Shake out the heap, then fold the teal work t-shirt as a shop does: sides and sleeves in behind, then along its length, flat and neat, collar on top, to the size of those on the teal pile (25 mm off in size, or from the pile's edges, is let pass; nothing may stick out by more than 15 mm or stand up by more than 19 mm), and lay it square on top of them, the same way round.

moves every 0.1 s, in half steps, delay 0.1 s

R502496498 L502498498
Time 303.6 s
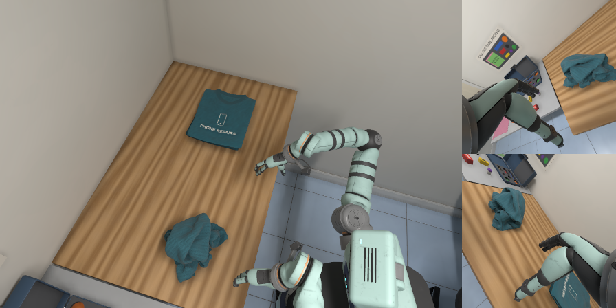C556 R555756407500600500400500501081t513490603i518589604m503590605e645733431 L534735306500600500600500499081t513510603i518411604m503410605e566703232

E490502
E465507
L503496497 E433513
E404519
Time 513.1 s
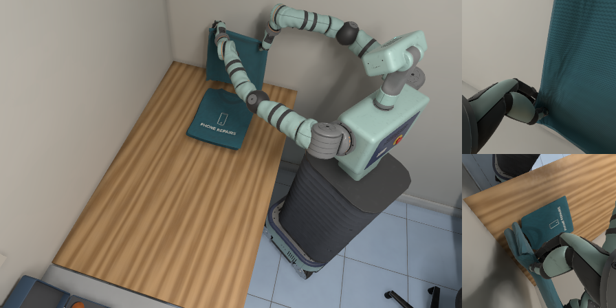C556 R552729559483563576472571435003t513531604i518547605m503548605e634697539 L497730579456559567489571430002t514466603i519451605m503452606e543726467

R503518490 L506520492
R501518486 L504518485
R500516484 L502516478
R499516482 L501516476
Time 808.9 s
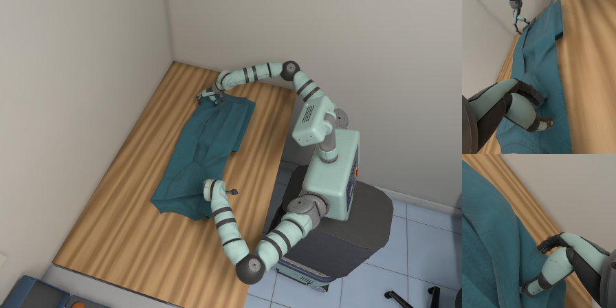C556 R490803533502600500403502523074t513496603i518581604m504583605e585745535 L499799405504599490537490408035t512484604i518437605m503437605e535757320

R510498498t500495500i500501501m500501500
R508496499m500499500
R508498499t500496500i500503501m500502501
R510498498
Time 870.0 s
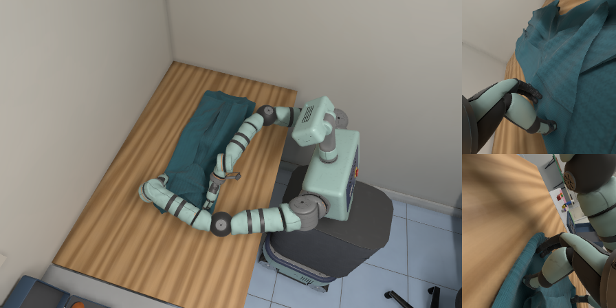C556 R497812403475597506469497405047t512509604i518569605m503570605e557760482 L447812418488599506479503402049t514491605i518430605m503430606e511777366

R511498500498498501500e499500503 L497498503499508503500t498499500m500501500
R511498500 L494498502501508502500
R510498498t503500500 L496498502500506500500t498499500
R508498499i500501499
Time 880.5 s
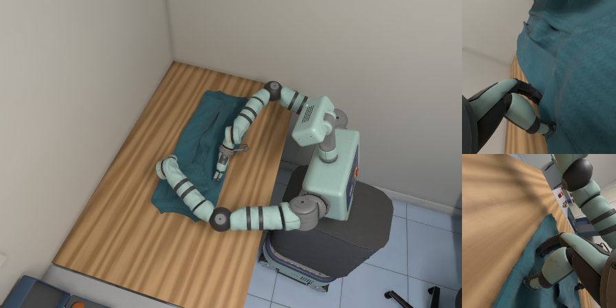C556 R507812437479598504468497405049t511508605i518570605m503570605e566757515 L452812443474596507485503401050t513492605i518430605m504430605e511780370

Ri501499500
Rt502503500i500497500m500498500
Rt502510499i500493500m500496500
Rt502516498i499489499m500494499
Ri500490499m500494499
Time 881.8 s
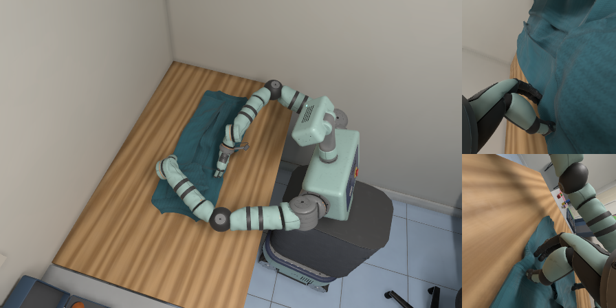C556 R507807437479598504468497405027t513519604i518559605m503560605e566755515 L452812443473596507485503401050t513492605i518430605m504430605e511780370

R518482492t500489501i500511501m500511501
R524494490500498500500t500490500
R517504493500498500500m500506500
R507512497
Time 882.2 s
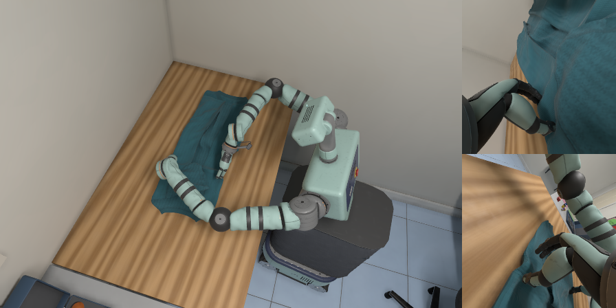C556 R511806436479598504470497405047t513509605i518569606m503570606e567753516 L452812443473596507485503401049t513492605i517430604m504430605e511780370

R506514499 Li501500501
R506514499
R506514499
R506514499
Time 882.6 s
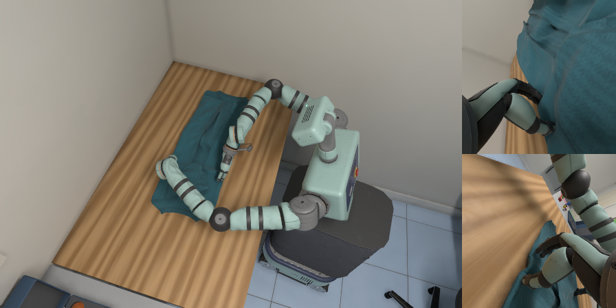C556 R511810435479598504470497405048t513509604i518569606m503570605e566755516 L452812443473596507485503401049t513492605i518430605m504430605e511780370

R506512499
R504510500
hold
R502500499
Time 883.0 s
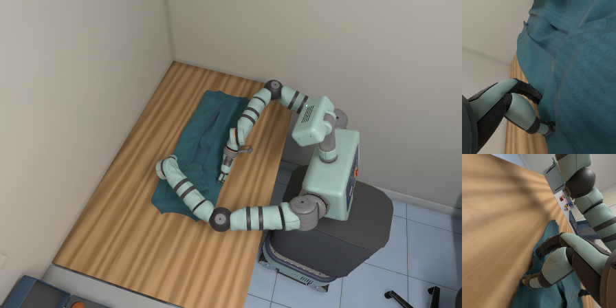C556 R512812435479598504470497405049t513509604i517570606m503570605e566757516 L452812443473596507485503401049t513492605i518430605m504430605e511780370

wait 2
R503498501i500501499
R503496501 L502496499
R503488501 L502488499i500499500
R502478499 L503480501
R502474499 L503474501
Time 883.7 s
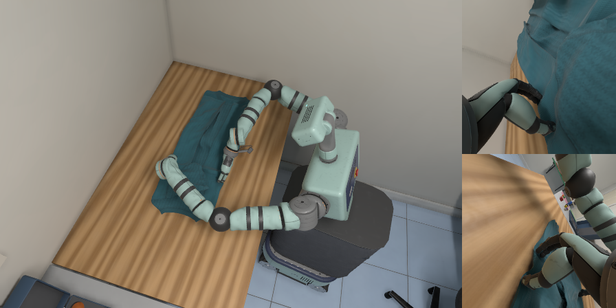C556 R512811435480598504470497405049t513508604i517570605m503570605e567755516 L451811443474596507485503401050t512492605i518430605m504430605e511779370

R504474500i500500501e501486497 L504472500
R504474500 L504472500
R502476499500504500500t500501500i500499500m500499500 L504474498500498500500t500499500i500501500m500501500
R501480497497516499500 L502480499498488496500
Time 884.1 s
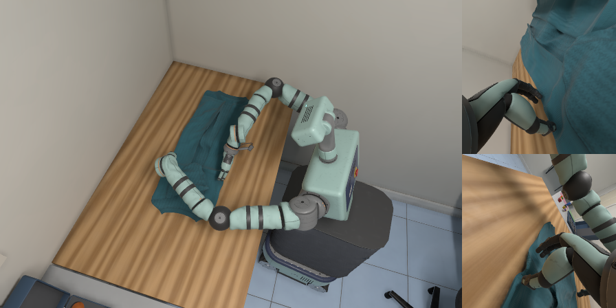C556 R512806435480598504470497405049t513508604i517571606m503570605e567751516 L451806443474596507485503401050t512492605i518429605m504430605e511776370

R500486496495528498500i501500500 L500486500499478494500i500501500
R499488494495534498500t500501500i500499500m500499500 L500488500501474493500t501494500i500503500m500502500
R501488493495534498500 L499486498501474493500t500498500i500502500
R501488493495534498500t500506500i500496500m500498500 L499486498499474494500t500494500i500504500m500503500
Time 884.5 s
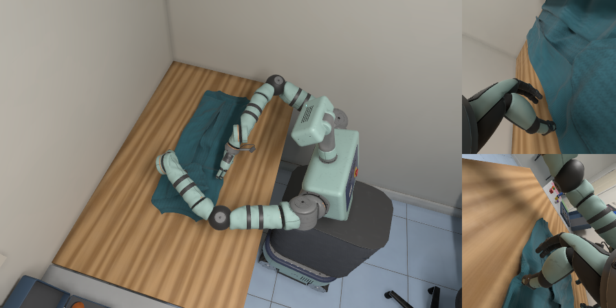C556 R511803434482598505450495414047t513509604i518569605m503569605e568744513 L451803443478597503501504400045t513489605i518431605m504431606e511774369

R501488493495534498500t500502500i500498500 L499488498499474492500t500499500i500501500m500501500
R499488494494534501500t500507500i500496500m500497500 L500488500500474491500t500501500
R499488494495534498500t500501500i500499500m500499500 L500486500501474493500t500502500m500501500
R501486493495534498500t500499500 L499486498499474494500
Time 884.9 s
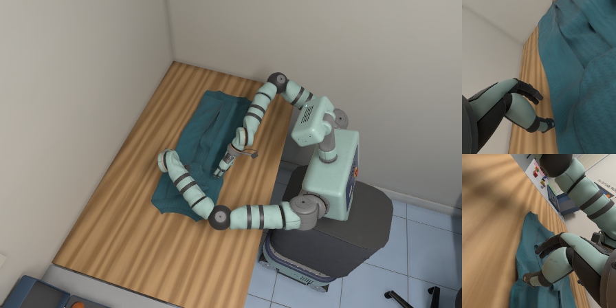C556 R511801432485599505429492430040t513514605i518566605m503567606e568739509 L450801442484599499522503402042t513487605i518433605m504433606e511772369

R501486493495536498500t500498500m500499500 L499486498499474492500t500499500i500501500
R501488493495536498500 L499488498499474492500t500499500
R499488494493534499500t500501500i500499500e497482468 L499486498501476493500m500501500
R499488494493534499500t500501500 L499486498501476493500t500495499i500503499m500502499
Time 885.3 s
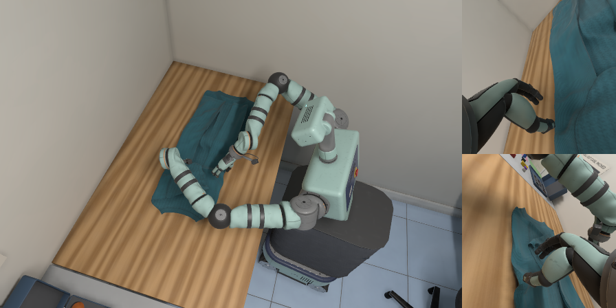C556 R510799431488599504413492452041t513513605i518566605m503566606e568733503 L449799442490599496541501409041t513487605i518434605m504434606e511769369

R499486494495534498500m500499500 L500486500499474494500t500499500i500501500m500501500
R501488493495534498500 L500488500499474492500t500495500i500504500m500502500
R501488493495534498500 L499488498499474492500t500501500i500500501m499500500
R501488493495534498500t500506499i500497499m500498499 L499486498499474494500t500495500i500503500m500502500
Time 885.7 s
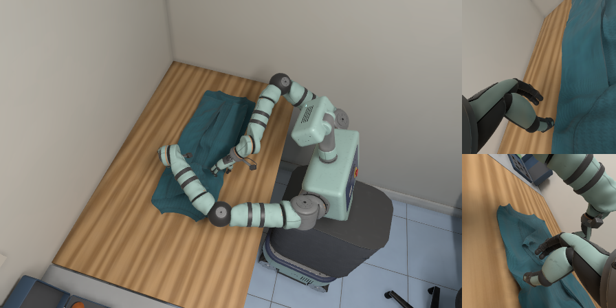C556 R510797429491600503403491476039t513513605i518565605m503565605e569729496 L449797441497600495558497419036t513484604i518436605m504435605e511766371

R499486494495534498500t500502500i500498500m500498500 L499486498499474494500t500499500i500501500m500501500
R499486494495534498500t500506500i500496500m500497500 L499486498501474493500t500501500i500501500
R502488495496530500500t500499500i500500501m500499500 L499488498501478493500t500502500i500499500
R503492497498518501500 L500492500500486496500
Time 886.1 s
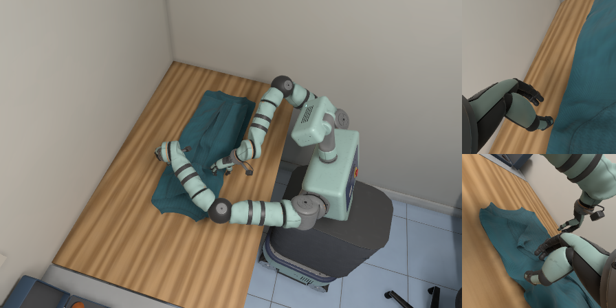C556 R509795427493600501400493503032t513518604i518562605m503563605e570725488 L448795441504600495573494432034t513484604i518437605m503436605e511764373

Rm500501500
hold
hold
R483514486499500498500t500496500i500503499m500503500 L511514480502494504500i500501500m500501500e501506471
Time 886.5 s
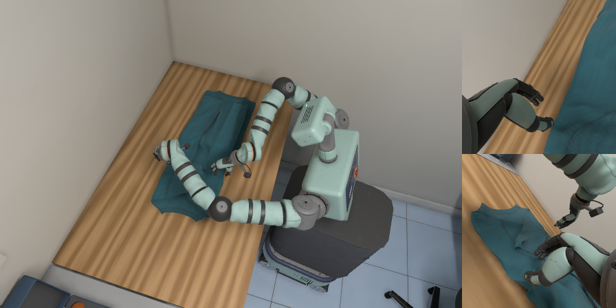C556 R509794427493600501401493508035t513516604i518563606m503563605e570725487 L448794441506600496575493435035t513484604i518437605m503436605e511763373

R466530471m500504500 L516530462502488506500
R474522476501500497500i500503500m500503500e475544482 L511522469503492503500
R492506492e481538506
R497504497t500497500i500504500m500503500e482540514 L507502497501498502500
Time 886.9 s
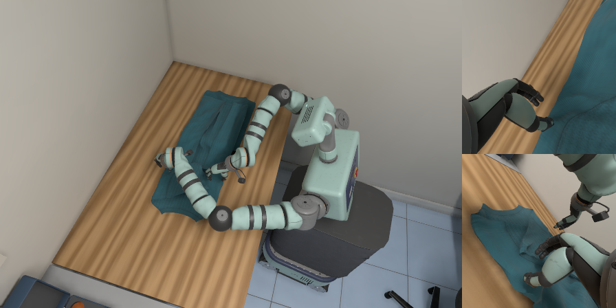C556 R504799422495600501400495508041t513512604i518566605m503567605e565732483 L449799435503600498579496439034t513484604i518437605m503437605e511765364

R480518485498502501500t500496500m500504500e477550488 L513516479502490504500
R470530471499502498500i500503500m500503500 L513528464504488505500
R480528478 L506528473503492503500
R495518493e489530496 L503518492
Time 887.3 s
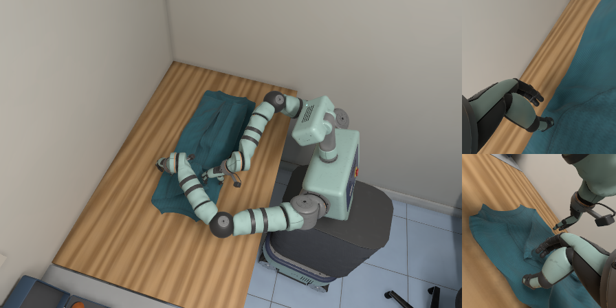C556 R499804419496600501400496509048t513509604i518570605m503570605e561741479 L451804430501600500583500444034t513484604i518438605m503437605e513767356

R503516503e490532507 L506514504
R503516503e491530504 L504514505
R502516499e493524499 L503516501
R500516496e495522498 L502514499
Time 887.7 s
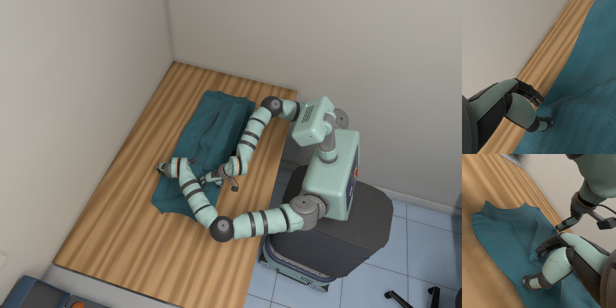C556 R499808418496600501400496509049t513508604i518570605m503570605e560746479 L451808431500600500583500445034t513484604i518438605m503437605e513769356

R503516497e493526499 L504514500
R504512498e494524502 L504512500
R503506501 L503506501
hold
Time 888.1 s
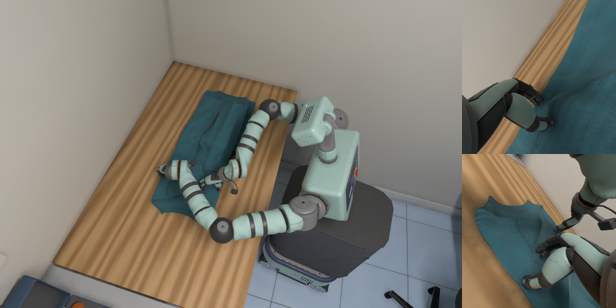C556 R499812417496600501400496509049t513509604i518570605m503570605e559749479 L451812430500600500583500444034t513484604i518438605m503437605e513770356

L503498501
hold
Lt500499500
Rt500500501
R503496501 L503496501
R503484501 L503484501
R503470501 L503470501
